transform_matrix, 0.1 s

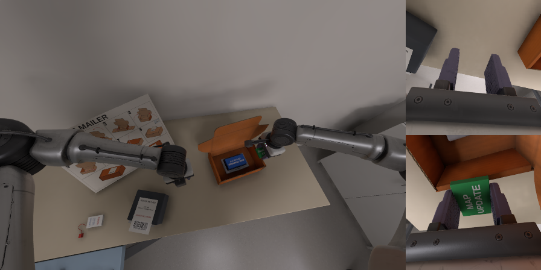R 422 -324 106, 0 0 -100, 100 9 0, 46. L 358 53 148, 0 0 -100, 15 -99 0, 40. Base. Head -9 60. Camera 226 -10 679, 49 -8 -87, -16 -99 0
right matrix: -0.089 0.996 0.005 0.422 0.996 0.089 -0.004 -0.324 -0.005 0.004 -1.000 0.106; gripper: 0.046
left matrix: 0.989 0.150 -0.004 0.358 0.150 -0.989 -0.004 0.053 -0.005 0.003 -1.000 0.148; gripper: 0.040
base: 0.000 0.000 0.000
head: -0.158 1.049

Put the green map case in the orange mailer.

right matrix: -0.115 0.993 0.006 0.416 0.993 0.115 0.005 -0.271 0.004 0.006 -1.000 0.105; gripper: 0.043
left matrix: 0.989 0.150 -0.004 0.358 0.150 -0.989 -0.004 0.053 -0.005 0.004 -1.000 0.148
